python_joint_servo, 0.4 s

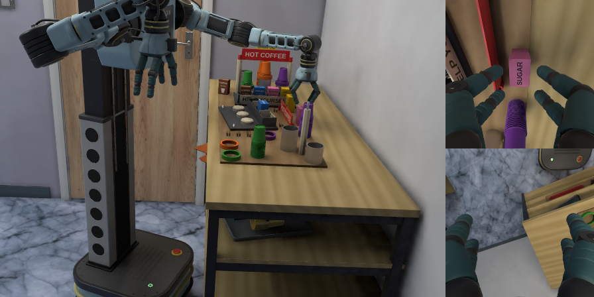R joints -47 80 73 124 99 -115 -63, 319 -411 308, 0 0 -100, 0 100 0, 112, tips 19 -66 131, 19 66 131, -19 66 131, -19 -66 131. L joints 63 42 -58 64 -113 93 37, 575 343 112, 0 0 -100, 93 36 0, 41, tips 19 28 131, 19 -28 131, -19 -28 131, -19 28 131. Torso joints 776. Base. Camera 857 -1427 619, -30 87 -39, 94 35 6
right.servo_j([-0.813, 1.398, 1.279, 2.163, 1.734, -2.015, -1.092])
right.gripper.move(0.112)
right.move_thumb(0.019, -0.066, 0.131)
right.move_index(0.019, 0.066, 0.131)
right.move_middle(-0.019, 0.066, 0.131)
right.move_ring(-0.019, -0.066, 0.131)
left.servo_j([1.106, 0.739, -1.017, 1.123, -1.974, 1.615, 0.645])
left.gripper.move(0.041)
left.move_thumb(0.019, 0.028, 0.131)
left.move_index(0.019, -0.028, 0.131)
left.move_middle(-0.019, -0.028, 0.131)
left.move_ring(-0.019, 0.028, 0.131)
torso.move(0.776)
base.move(0.000, 0.000, 0.000)

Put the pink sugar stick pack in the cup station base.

left.servo_j([1.063, 0.714, -1.035, 1.067, -1.989, 1.541, 0.614])
left.move_thumb(0.019, 0.029, 0.131)
left.move_index(0.019, -0.029, 0.131)
left.move_middle(-0.019, -0.029, 0.131)
